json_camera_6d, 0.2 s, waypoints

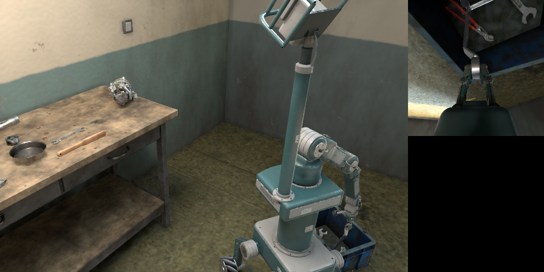R 858 531 2038, 9 86 49, 0 -50 87, 13. Base. Camera 1748, 1 -87 -49
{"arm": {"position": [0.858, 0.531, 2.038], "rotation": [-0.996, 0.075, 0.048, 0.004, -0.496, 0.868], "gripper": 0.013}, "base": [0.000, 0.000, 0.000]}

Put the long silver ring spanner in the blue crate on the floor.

{"arm": {"position": [0.858, 0.530, 2.038], "rotation": [-0.997, 0.065, 0.040, 0.003, -0.491, 0.871], "gripper": 0.037}, "base": [0.000, 0.001, 0.000]}
